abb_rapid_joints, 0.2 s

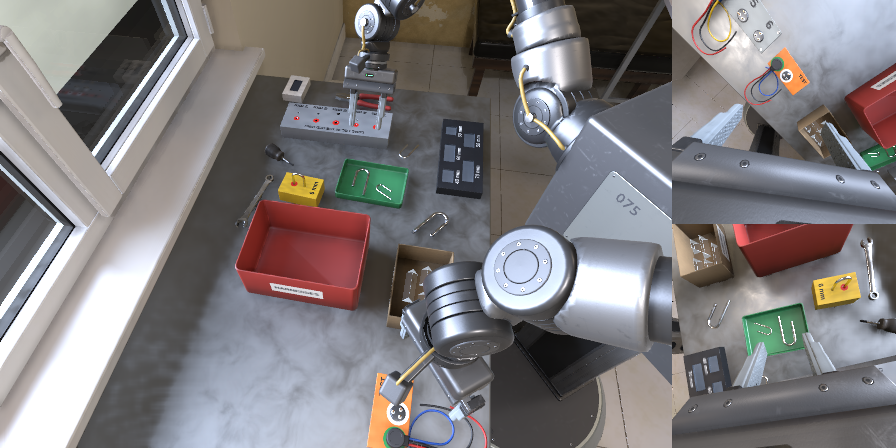R joints 15 134 -68 119 -5 37 -120, 256 -570 168, 32 38 -87, 76 -65 0, 51. L joints 144 -9 -132 100 -29 45 -156, 457 -17 258, 0 0 -100, 0 -100 0, 110. Torso joints 651. Camera 623 72 846, -22 -51 -83, -90 44 -4
T_ROB_R: MoveAbsJ [14.7,133.8,-67.9,119.1,-4.8,36.6,-120.4], vmax, fine, tool0;
T_ROB_R: g_MoveTo 51.0;
T_ROB_L: MoveAbsJ [144.3,-9.4,-131.8,100.0,-29.2,44.7,-156.0], vmax, fine, tool0;
T_ROB_L: g_MoveTo 110.0;
Set_torso [650.9];

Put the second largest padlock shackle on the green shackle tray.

Stop;
